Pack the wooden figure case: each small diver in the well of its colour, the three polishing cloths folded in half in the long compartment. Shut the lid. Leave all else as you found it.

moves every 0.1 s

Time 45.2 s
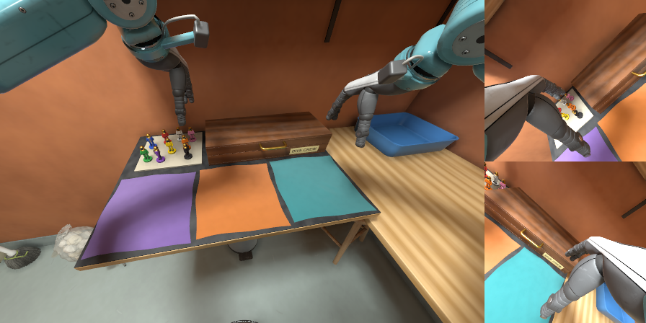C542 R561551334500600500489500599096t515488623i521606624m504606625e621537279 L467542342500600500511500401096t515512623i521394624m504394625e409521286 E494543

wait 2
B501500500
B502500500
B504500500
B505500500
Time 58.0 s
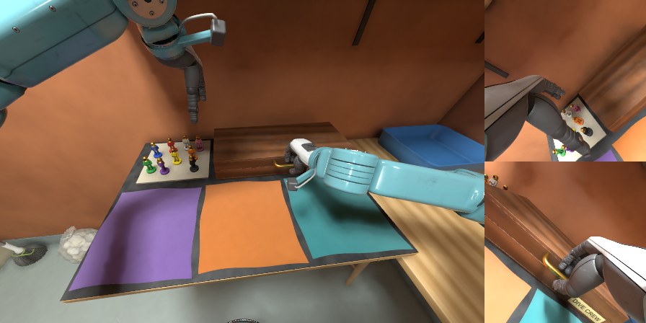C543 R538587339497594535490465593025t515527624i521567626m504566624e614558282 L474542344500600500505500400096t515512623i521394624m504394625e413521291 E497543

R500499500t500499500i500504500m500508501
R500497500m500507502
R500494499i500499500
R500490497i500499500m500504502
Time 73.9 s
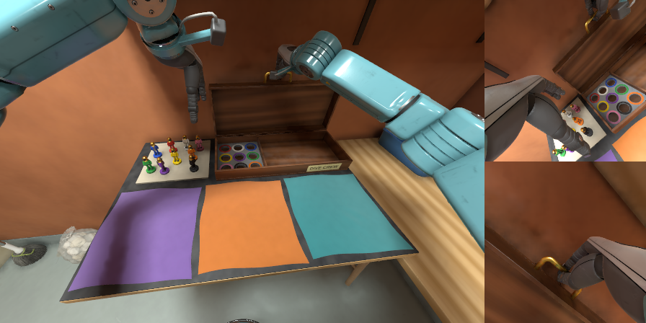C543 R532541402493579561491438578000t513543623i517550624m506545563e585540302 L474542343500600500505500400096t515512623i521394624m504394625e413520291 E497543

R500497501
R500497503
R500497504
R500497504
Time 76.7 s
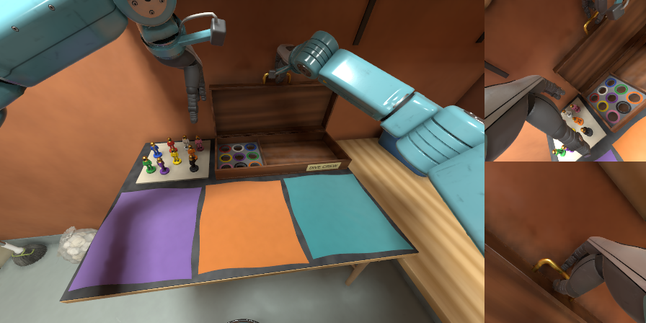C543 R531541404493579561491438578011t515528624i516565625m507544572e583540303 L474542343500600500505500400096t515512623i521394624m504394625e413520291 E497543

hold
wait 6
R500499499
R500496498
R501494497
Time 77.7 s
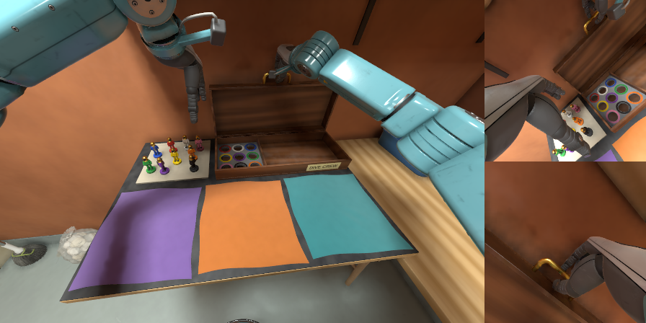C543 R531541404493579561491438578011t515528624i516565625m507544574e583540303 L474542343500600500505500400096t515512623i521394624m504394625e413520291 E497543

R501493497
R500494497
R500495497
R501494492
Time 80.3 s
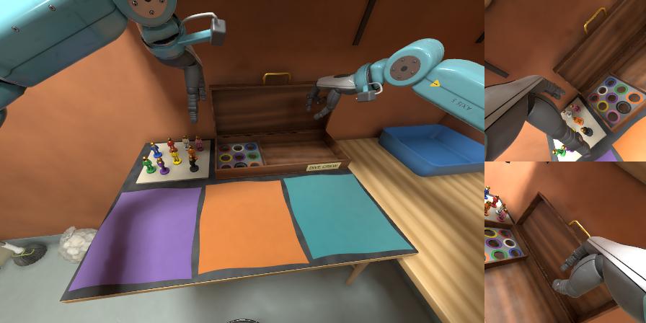C543 R555558368484596525448470580011t515528624i516565625m507544574e617539281 L474542343500600500505500400096t515512623i521395624m504394625e413520291 E497543

L498509502501501500500t500489501i500511501m500512500
L496514503501502500500t500489500i500512500m500512500
L494518505501503500500t500489500i500511500m500512500
L494520506501503500500t500488500i500511500m500512500
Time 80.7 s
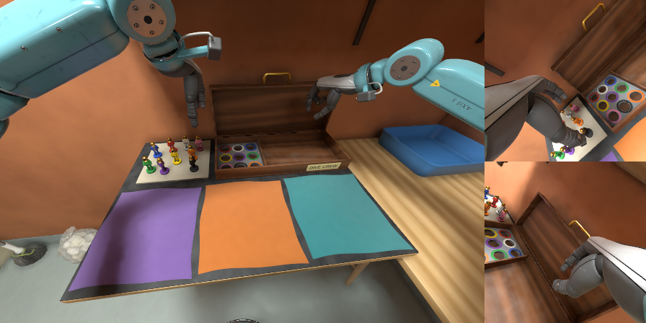C543 R555558368484596525448470580011t515528624i516565625m507544574e617539281 L473547345500600501503501400074t515498624i521409625m504409625e410524291 E497543

L493520507502503500500t500487500i500512500m500512500
L493520508502503500500t500488500i500511500m500512500
L493519510501503500500t500489500i500512500m500512500
L493517512501503500500t500490500i500512500m500512500
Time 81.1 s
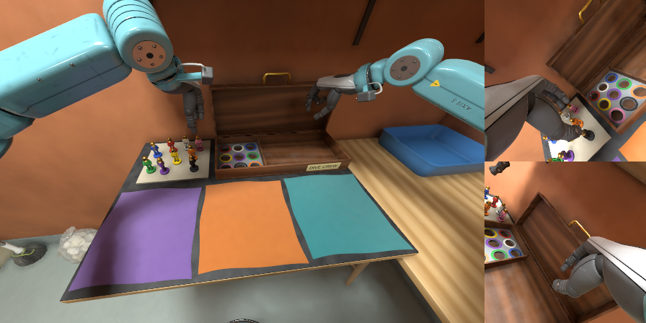C543 R555558368484596525448470580011t515528624i516565625m507544574e617539281 L470556348500600503498503400046t515484624i521423626m504424625e406530291 E497543

L492516513502503500500t500491500i500506500m500505500
L492514514502503500500t500498500i500504500m500504500
L492513516501502500500t500497500m500502500
L493511517501502500500i500504499
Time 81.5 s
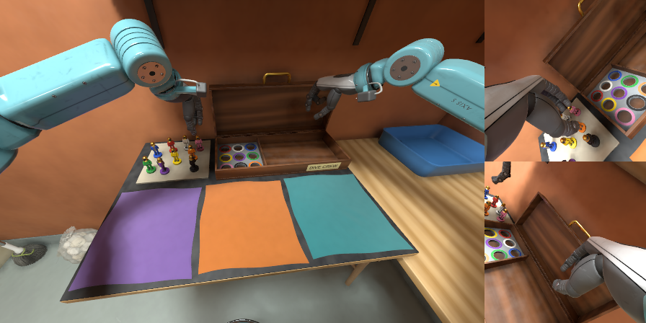C543 R555558368484596525448470580011t515528624i516565625m507544574e617539281 L467561353500600505494505400032t515478624i521430626m504430625e404534290 E497543

L493511517502503500500t500490498i500508498m500504499e498504499
L493510518t500498500i500501500m500501500
L492510518501502500500i500498501
L493511518501502500500m500498500
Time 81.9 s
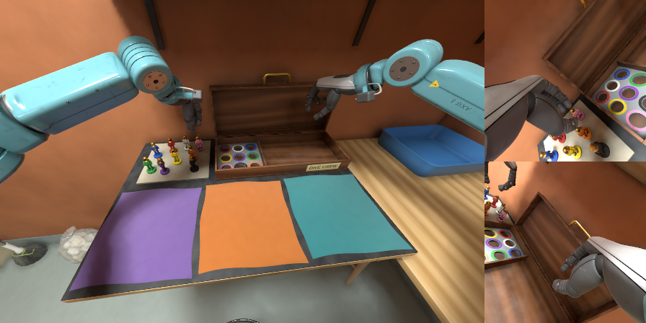C543 R555558368484596525448470580011t515528624i516565625m507544574e617539281 L464567362500600507491507401025t515473624i521434625m504433625e404536291 E497543

L494510518502502500500m500499500
L494510518i500499500
L494511518501501500500
L494512518
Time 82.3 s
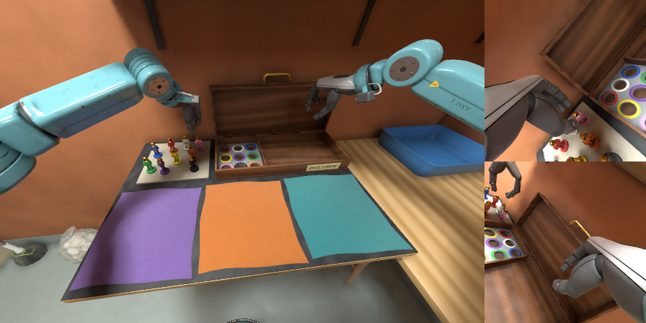C543 R555558368484596525448470580011t515528624i516565625m507544574e617539281 L461571370500600508489508401028t515474624i521432626m504432625e406539292 E497543

L494513517501501499500
L495514516
L496515515
L497516514
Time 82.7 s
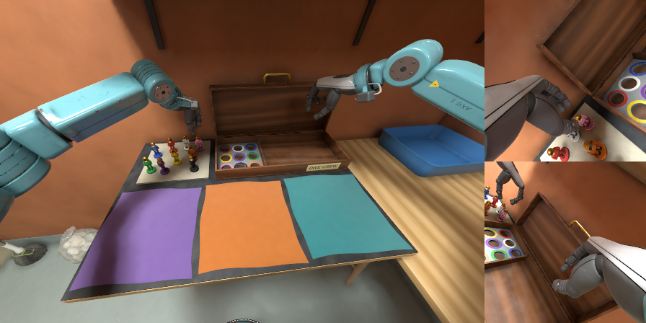C543 R555558368484596525448470580011t515528624i516565625m507544574e617539281 L459576376501600509488509401028t515474624i521432626m504432625e409542293 E497543

L497516513
L498512510
L498508506
L499504503
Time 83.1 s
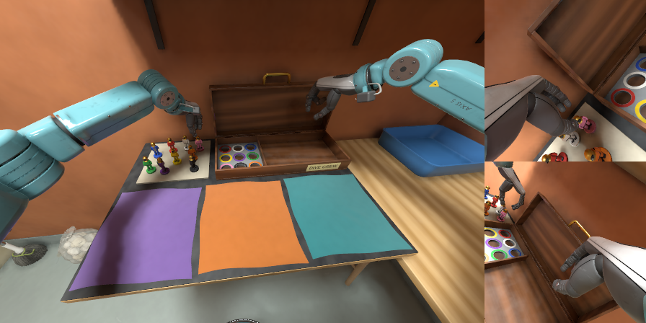C543 R555558368484596525448470580011t515528624i516565625m507544574e617539281 L458582381501600509488509401028t515474624i521432626m504432625e411545294 E497543

hold
hold
hold
L500502500
L500505500
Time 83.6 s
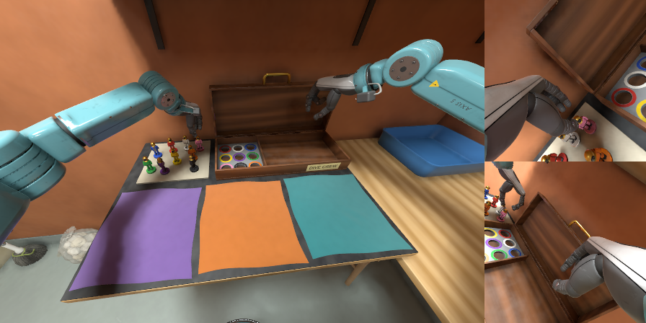C543 R555558368484596525448470580011t515528624i516565625m507544574e617539281 L458583381501600509488509401028t515474624i521432626m504432625e411545294 E497543

L500509499
L500511499
L500513500
L500513500e500502501
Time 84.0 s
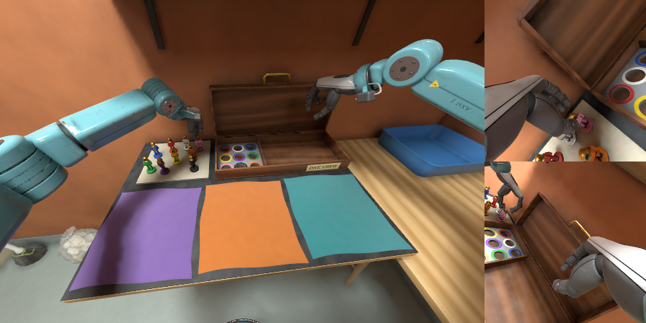C543 R555558368484596525448470580011t515528624i516565625m507544574e617539281 L458587381501600509488509401028t515474624i521432626m504432625e411548294 E497543

L501510500
L500506500
hold
hold
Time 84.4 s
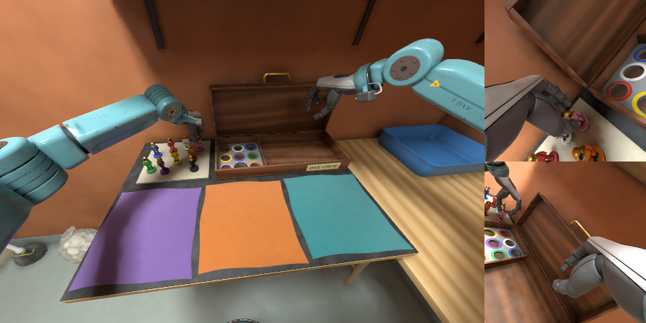C543 R555558368484596525448470580011t515528624i516565625m507544574e617539281 L458590381501600509488509401028t515474624i521432626m504432625e411548293 E497543

L500500500
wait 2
Lt500494500i500506500m500505500
hold
Li500506500m500505500
Lt500495500i500506500m500505500
